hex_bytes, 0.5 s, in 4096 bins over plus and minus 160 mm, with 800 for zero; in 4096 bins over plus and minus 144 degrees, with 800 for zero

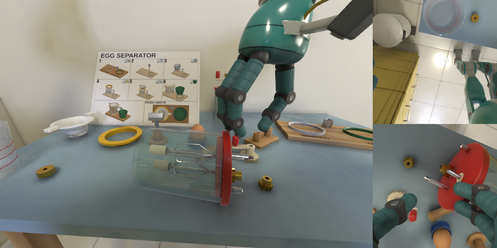R 100 77 191, -10 100 -2, -94 -10 -34, 41, tips 0 -29 145, 12 28 147, -12 30 146. L -406 -114 135, 0 100 0, 99 0 11, 126, tips 0 75 145, 12 -74 147, -12 -74 147. Base. Head -6 22. Camera 198, 0 38 93, 100 0 0

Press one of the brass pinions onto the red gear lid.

8F260C9F1815801833AE6800800800800800800800800800800800800800800800000800800800800800800800800800800800800800800
